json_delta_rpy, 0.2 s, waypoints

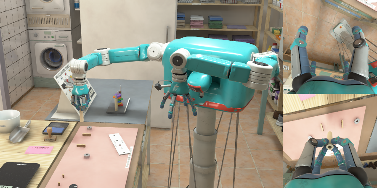R 380 -519 204, 1 -1 -100, -87 50 -1, 13, tips 0 -13 122, 13 0 122, 0 13 122, -13 0 122. L 419 24 329, 0 0 -100, 0 -100 0, 126, tips 0 73 123, 73 0 123, 0 -73 123, -73 0 123. Base. Camera 1642 572 902, -81 -47 -35, -51 86 0

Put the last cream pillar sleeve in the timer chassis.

{"right": {"position": {"x": -48.0, "y": -13.0, "z": 1.2}, "rotation": {"roll": 0.2, "pitch": 0.5, "yaw": 1.0}, "grip": 0.00, "thumb": {"thumb_x": 0.0, "thumb_y": 7.3, "thumb_z": -3.9}, "index": {"index_x": -11.1, "index_y": 0.0, "index_z": -5.4}, "middle": {"middle_x": 0.0, "middle_y": -10.9, "middle_z": -5.9}, "ring": {"ring_x": 11.0, "ring_y": 0.0, "ring_z": -5.3}}, "left": {"position": {"x": 0.0, "y": 0.0, "z": 0.3}}}
